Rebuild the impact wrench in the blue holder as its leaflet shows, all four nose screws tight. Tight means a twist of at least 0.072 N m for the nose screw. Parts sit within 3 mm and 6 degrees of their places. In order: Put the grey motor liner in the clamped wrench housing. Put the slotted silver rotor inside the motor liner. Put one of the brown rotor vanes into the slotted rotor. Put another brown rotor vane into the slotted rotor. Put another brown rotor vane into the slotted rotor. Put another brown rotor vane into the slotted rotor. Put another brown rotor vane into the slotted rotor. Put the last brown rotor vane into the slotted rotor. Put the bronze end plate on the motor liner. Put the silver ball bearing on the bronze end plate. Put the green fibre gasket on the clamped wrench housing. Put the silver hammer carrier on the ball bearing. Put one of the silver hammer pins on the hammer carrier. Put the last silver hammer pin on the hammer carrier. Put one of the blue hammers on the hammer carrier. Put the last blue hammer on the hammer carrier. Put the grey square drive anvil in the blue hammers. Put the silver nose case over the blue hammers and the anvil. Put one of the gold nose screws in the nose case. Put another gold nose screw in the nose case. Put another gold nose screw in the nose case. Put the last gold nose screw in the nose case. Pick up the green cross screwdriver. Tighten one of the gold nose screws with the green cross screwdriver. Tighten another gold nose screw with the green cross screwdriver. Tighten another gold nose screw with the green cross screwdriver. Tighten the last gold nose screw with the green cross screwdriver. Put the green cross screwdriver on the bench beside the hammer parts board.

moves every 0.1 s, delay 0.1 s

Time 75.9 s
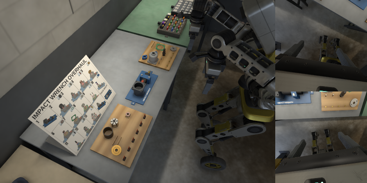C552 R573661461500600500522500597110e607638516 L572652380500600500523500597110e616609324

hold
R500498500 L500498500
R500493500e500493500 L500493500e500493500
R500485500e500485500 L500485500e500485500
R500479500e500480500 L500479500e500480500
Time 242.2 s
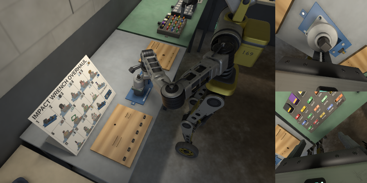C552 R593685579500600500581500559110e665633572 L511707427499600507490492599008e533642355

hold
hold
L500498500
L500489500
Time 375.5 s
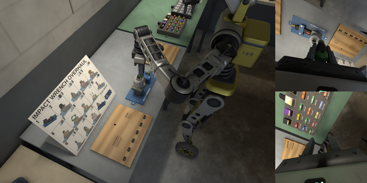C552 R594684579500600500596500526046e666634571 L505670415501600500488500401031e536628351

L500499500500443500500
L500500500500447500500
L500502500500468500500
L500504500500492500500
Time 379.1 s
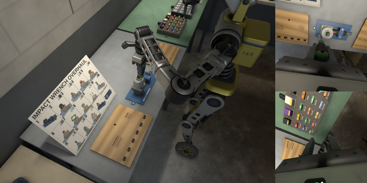C552 R594684579500600500596500526046e666634571 L505670415498600500538501592031e536628351

L499500500500444500500
L500500500500444500500
L501500500501444500500e500497501
L500500500501444500500
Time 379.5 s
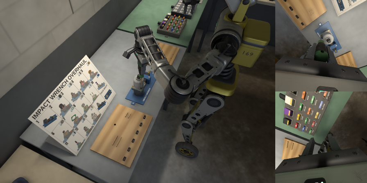C552 R594684579500600500596500526046e666633571 L504670415499600499446500584031e536628351

L500499499500444500500
L500500500500444500500
L500500500500444500500
L500499500500444500500e501496499
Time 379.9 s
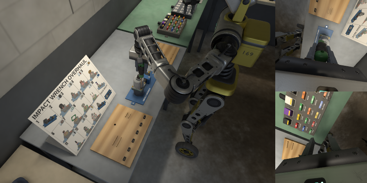C552 R594684579500600500596500526046e666633571 L504670415500600499403500524031e536628351

L501499500500444500500
L501500500500444500500
L500500500500444500500
L500500500500444500500
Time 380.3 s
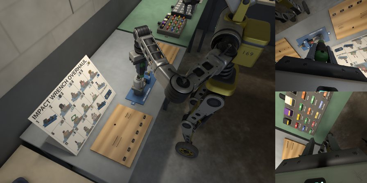C552 R594684579500600500596500526046e666633571 L505670415501600499425500434031e536628351

L500500500500444500500
L500500500500444500500e501496500
L500500500500444500500
L500499501500444500500
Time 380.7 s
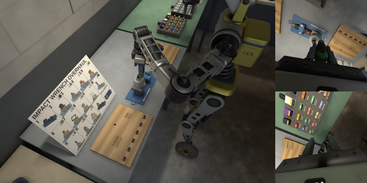C552 R594685579500600500596500526046e666633571 L505670415501600500491500400031e536627351

L500499500500444500500
L500500500499447500500
L500502500500467500500
L500504500500492500500
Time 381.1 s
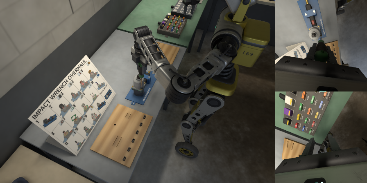C552 R594684579500600500596500526046e666633571 L505670415501600501565500424031e536627351

L500503500500516500500
L500501500500534500500
L500501500500547500500e500499500
L500501500500555500500
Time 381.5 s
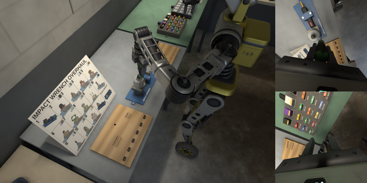C552 R594684579500600500596500526046e666633571 L505671415501600500528500404031e536627351

L500502500500559500500
L500502500500559500500
L500501500500558500500
L499501500500558500500e500499500
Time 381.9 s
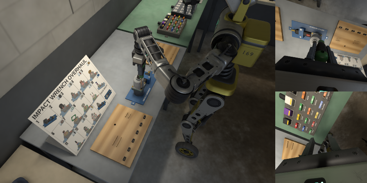C552 R594685579500600500596500526046e666633571 L505671415501600499443500418031e536628351

L499502500500559500500
L500502500500559500500
L500501500500559500500
L499501500500558500500e501499499
